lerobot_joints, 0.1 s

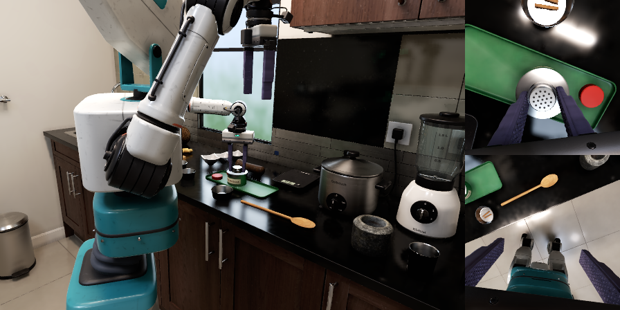R joints 154 -4 -119 59 -21 102 -126, 367 27 433, 0 0 -100, 0 -100 0, 128. L joints 93 70 -96 95 -89 88 -95, 453 421 71, 0 1 -100, -87 49 0, 46. Torso joints 391. Base. Camera 45 -776 511, 29 91 -29, 95 -30 2
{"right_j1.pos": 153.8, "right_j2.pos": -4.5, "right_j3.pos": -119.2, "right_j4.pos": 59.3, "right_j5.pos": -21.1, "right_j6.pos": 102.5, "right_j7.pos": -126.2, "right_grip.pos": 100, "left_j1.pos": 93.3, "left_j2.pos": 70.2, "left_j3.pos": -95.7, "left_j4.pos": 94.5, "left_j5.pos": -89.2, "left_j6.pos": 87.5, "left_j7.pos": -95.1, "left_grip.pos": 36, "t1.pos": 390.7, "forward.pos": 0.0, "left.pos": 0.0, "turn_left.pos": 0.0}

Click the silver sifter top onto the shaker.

{"right_j1.pos": 153.7, "right_j2.pos": -4.7, "right_j3.pos": -119.2, "right_j4.pos": 58.6, "right_j5.pos": -21.1, "right_j6.pos": 103.0, "right_j7.pos": -126.3, "right_grip.pos": 100, "left_j1.pos": 93.5, "left_j2.pos": 70.1, "left_j3.pos": -95.5, "left_j4.pos": 94.9, "left_j5.pos": -89.2, "left_j6.pos": 88.1, "left_j7.pos": -94.6, "left_grip.pos": 44, "t1.pos": 389.3, "forward.pos": 0.2, "left.pos": 0.0, "turn_left.pos": 0.0}
